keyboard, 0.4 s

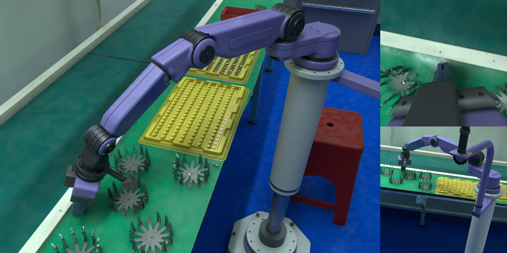R -257 652 518, -37 93 -2, -6 0 100, 4. Camera 673, 0 62 78, 100 0 0

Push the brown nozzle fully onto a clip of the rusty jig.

> d15 r24 w2 k1 e4 x4
